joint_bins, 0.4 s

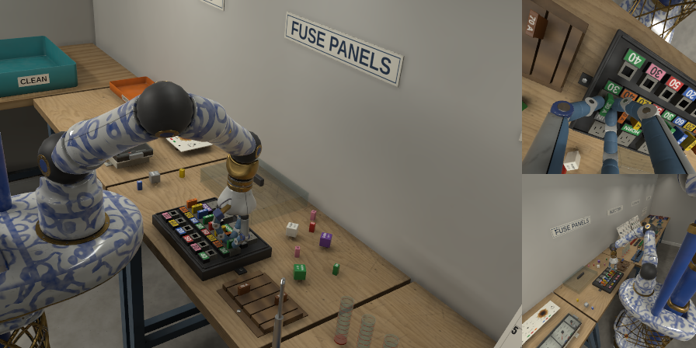R joints -105 -54 -113 122 -61 57 -60, 397 -141 64, -7 3 -100, 2 100 3, 9, tips 0 -16 145, 8 7 146, -7 8 144. Torso joints 541. Base. Camera -242 -1103 874, 52 71 -48, 82 -56 7

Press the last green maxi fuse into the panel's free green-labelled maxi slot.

125 142 128 109 155 131 165 28 128 128 129 133 130 129 123 130 130 127 128 128 128
